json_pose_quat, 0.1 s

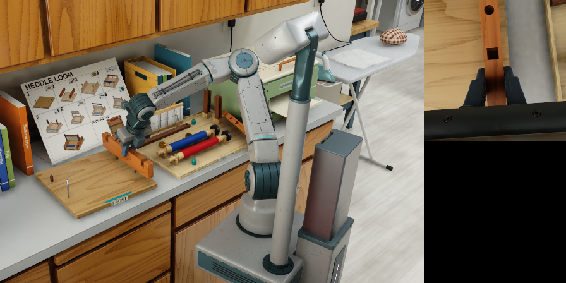R 559 66 87, 39 -12 -91, -28 -96 0, 22. Base. Camera -546 1293 1017, 47 -75 -47, -83 -55 5
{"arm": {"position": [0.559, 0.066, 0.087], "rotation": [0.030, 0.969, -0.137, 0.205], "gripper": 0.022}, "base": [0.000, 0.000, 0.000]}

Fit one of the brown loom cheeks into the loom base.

{"arm": {"position": [0.558, 0.065, 0.069], "rotation": [0.030, 0.968, -0.137, 0.206], "gripper": 0.001}}
